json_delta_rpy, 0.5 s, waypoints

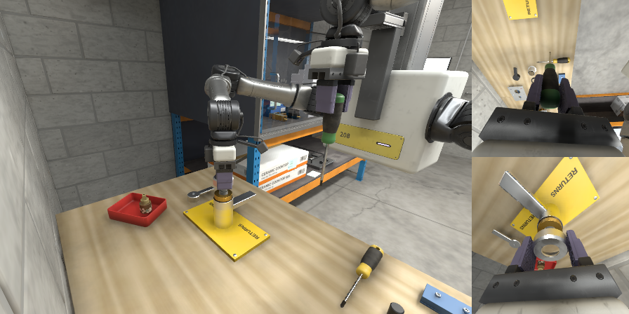R 532 -126 154, 0 0 -100, 44 90 0, 54. L 393 69 366, -1 2 -100, -99 12 1, 28. Base. Camera 804 343 426, -52 -78 -36, -84 55 2

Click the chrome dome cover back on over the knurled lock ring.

{"right": {"position": {"x": 0.4, "y": -1.3, "z": -8.2}, "rotation": {"roll": -0.1, "pitch": 0.0, "yaw": 0.0}, "grip": 0.47}, "left": {"position": {"x": 0.0, "y": -0.2, "z": 0.2}, "grip": 0.00}, "base": {"forward": -0.1, "left": 0.1, "turn_left": 0.0}}
